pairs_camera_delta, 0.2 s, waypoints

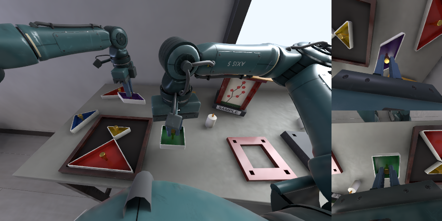R 22 63 336, 0 75 66, -99 8 -9, 14. L -163 -81 498, 1 74 67, 8 -67 73, 14. Base. Head -10 42. Camera 1185, 0 -74 -67

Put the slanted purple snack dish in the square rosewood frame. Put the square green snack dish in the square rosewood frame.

R: position x=-61 y=-21 z=-6 rotation rx=+0.2 ry=+0.3 rz=+0.4 grip=-14 | L: position x=-43 y=+51 z=-68 rotation rx=-0.3 ry=+0.5 rz=+0.3 grip=-14 | base forward=+0 left=+1 turn_left=-0.1 | head pan=+0.5 tilt=-0.4
